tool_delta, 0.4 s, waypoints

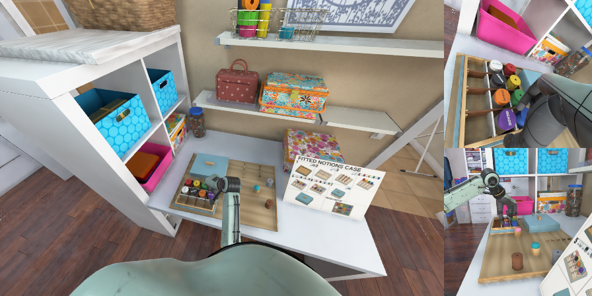R -52 792 412, 0 100 1, -62 -1 79, 33, tips 19 20 149, 20 92 150, 8 52 89, -13 48 79. Base. Head 33 46. Camera 878, 0 72 70, 100 0 0

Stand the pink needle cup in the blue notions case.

R414485495500501540499t500501500i500499500m500500500r500500500 B500500500
